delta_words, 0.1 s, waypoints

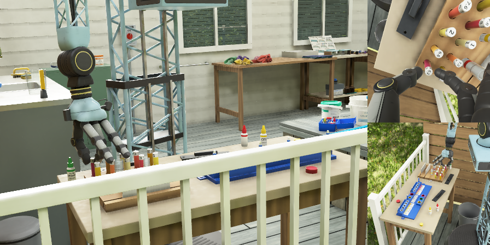R -285 353 1204, 8 100 -6, 75 -10 -66, 25, tips 0 -26 176, 30 122 159, 0 23 178, -30 124 157. Camera 432, -1 21 98, 100 5 0

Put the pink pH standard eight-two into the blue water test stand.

R up 1 tipaway 0 open 1t500499500i500503497m500500500r500501499
